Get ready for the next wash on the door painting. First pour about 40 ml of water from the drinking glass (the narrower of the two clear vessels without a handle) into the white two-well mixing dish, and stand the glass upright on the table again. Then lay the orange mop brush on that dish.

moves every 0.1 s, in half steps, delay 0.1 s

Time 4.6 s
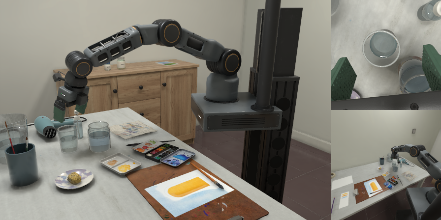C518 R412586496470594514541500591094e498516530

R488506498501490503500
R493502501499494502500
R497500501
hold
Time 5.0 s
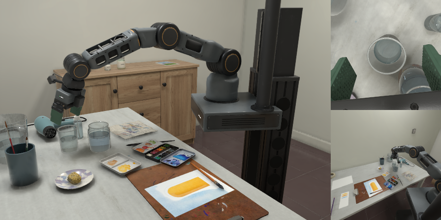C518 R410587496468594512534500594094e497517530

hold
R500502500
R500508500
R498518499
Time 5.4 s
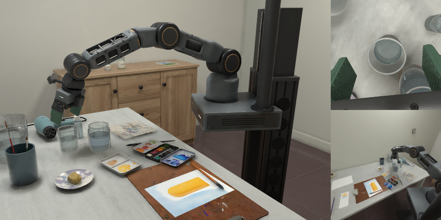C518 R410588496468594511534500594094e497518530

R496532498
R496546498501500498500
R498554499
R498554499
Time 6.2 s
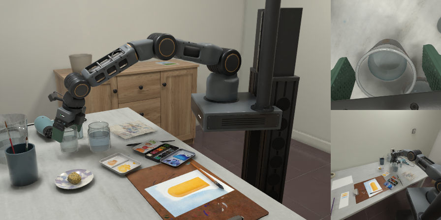C518 R409604496469594512534500594094e494528528

R500506500
hold
hold
R500500500500500500495
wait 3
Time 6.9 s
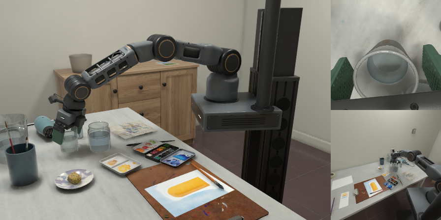C518 R409605496469594512534500594094e494528528

hold
R500498500500500500495
hold
R500500500500500500495
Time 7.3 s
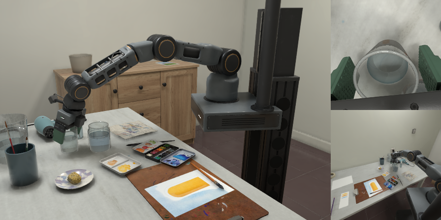C518 R409605496469594512534500594084e494528528

hold
R500500500500500500495
hold
R500500500500500500495
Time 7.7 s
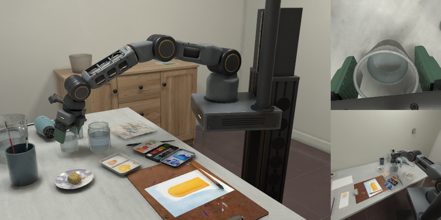C518 R409605496469594512534500594074e494528528

hold
R500500500500500500495
hold
R499498502500500500495
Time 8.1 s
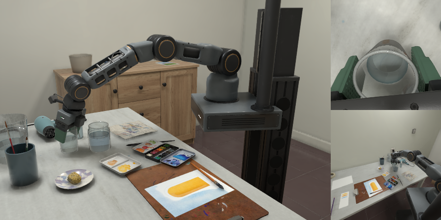C518 R409605496469594512534500594067e494528528

hold
hold
hold
R500494500
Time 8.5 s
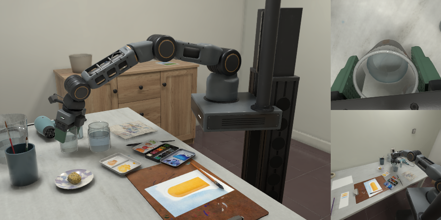C518 R409605496469594512534500594067e494528528

R503488499
R503474499
R504464497
R506454496
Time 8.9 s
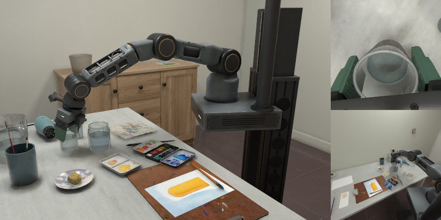C518 R409602496469594512534500594067e495525528

R509452496
R506460496
R505474498
R504486497
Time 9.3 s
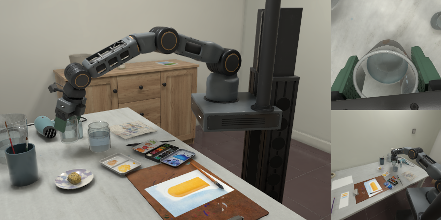C518 R410593495469594512534500594067e497520529

hold
hold
hold
R503492499
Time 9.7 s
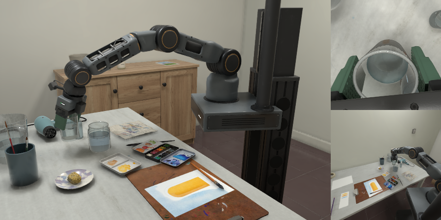C518 R411592495469594512534500594067e497520528

R506484496
R511470492499500497500
R516460490497502496500
R525448486496502494500
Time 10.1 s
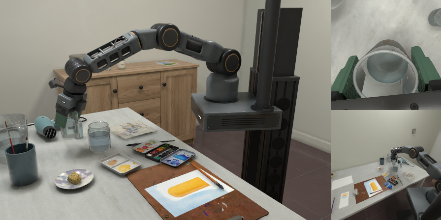C518 R412588493470595512535500594067e498516528

R532438482497502492500
R541438476497504489500
R550444469493504487500
R560456461492504485500
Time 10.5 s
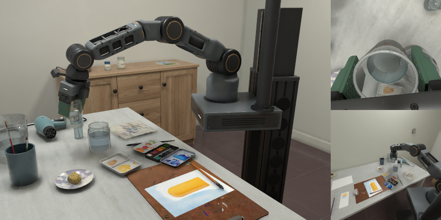C518 R419577489476597510537500593067e503509528

R568466459493504483500
R575482455491506482500
R581492452490506479500
R583498448489506478500
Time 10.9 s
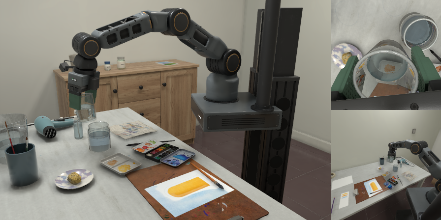C518 R434571480488599504540501592067e508503526

R583498448490506479500
R583502448490506479500
R582506450490506479500
R576518453490506479500
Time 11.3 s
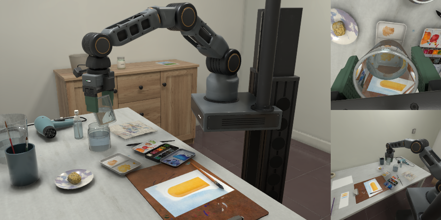C518 R451571470502600498544501590067e513500524

R568530459491504482500
R559544465493504483500
R552554468494504486500
R541562474494504486500
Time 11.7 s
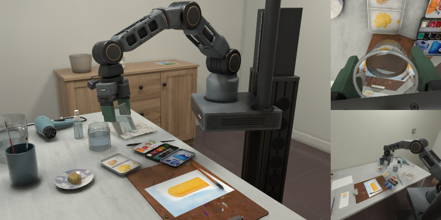C518 R465578461515599492547500588067e515501520

R531564480492502485500
R523560487490502484500
R518554491489502483500
R512544495489500481500
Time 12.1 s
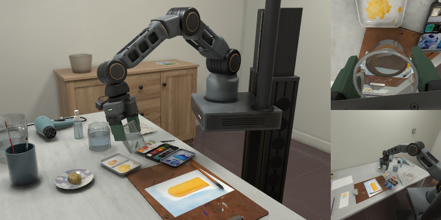C518 R471591457525596486549500587067e513507518

R505534496489500481500
R501522498490500484500
R502516501491500486500
R502510501494500490500
